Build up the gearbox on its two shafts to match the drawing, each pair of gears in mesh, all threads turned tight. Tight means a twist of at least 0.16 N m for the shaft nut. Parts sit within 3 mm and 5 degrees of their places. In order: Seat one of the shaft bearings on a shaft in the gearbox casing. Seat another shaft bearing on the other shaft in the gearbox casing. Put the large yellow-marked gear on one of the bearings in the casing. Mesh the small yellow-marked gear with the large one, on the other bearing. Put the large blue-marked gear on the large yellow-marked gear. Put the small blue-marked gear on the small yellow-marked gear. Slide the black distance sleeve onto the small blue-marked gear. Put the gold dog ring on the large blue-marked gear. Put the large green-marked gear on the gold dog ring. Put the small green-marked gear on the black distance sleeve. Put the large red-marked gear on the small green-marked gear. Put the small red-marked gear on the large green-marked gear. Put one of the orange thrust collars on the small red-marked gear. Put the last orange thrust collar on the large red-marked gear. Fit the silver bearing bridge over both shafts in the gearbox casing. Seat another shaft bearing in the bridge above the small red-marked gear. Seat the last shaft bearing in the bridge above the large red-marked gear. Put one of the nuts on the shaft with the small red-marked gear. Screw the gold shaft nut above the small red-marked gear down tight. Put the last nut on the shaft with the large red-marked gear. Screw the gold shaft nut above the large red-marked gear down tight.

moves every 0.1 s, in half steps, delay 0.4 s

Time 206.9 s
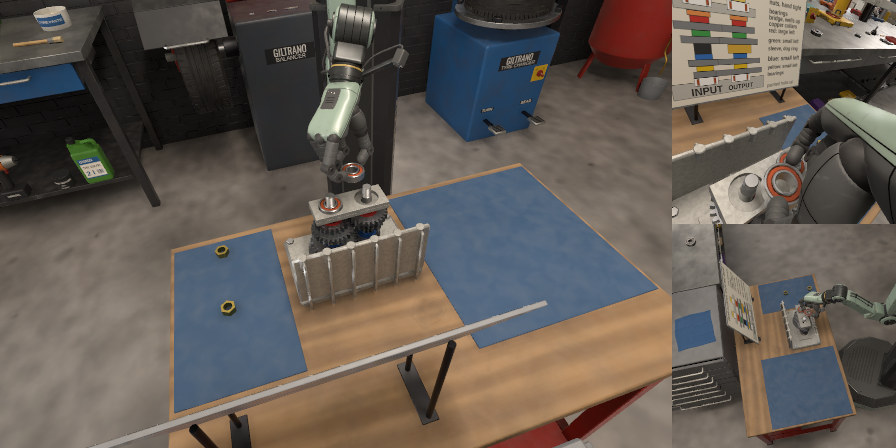C545 R500614398522596484439500421024t522526629i523585631m508554576r486551568e496610504

R521502483
R525504481
R523506481
R518510486
R511514492
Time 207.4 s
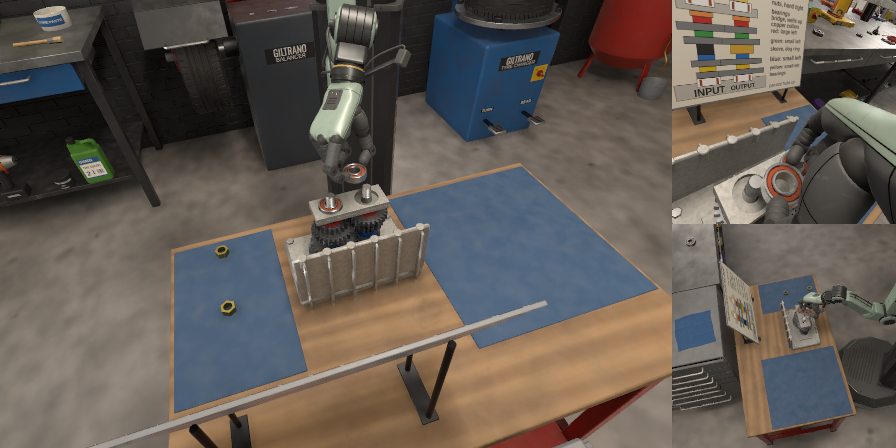C545 R502615397522596484439501420024t522526629i523585631m508554576r486551568e497610503

R505518497
R502518500
R500518500
R500516500
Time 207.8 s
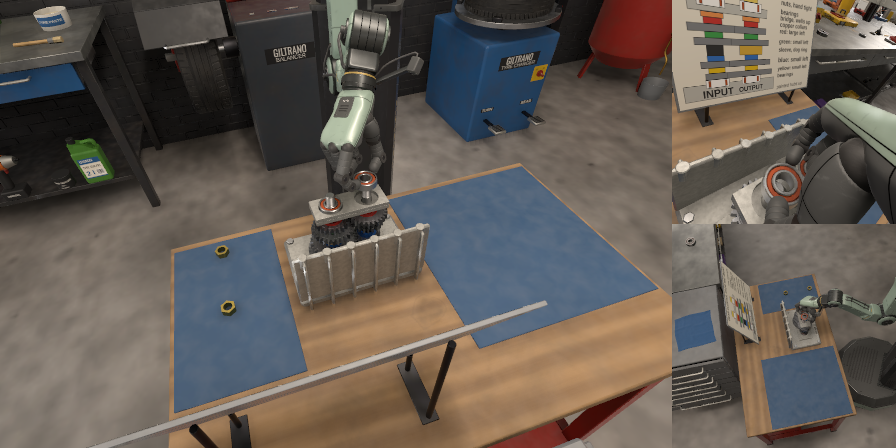C545 R506617393522596484439501420024t522526629i523585631m508554576r486551568e497610500

R500516500
R500516500
R500516500
R498514500
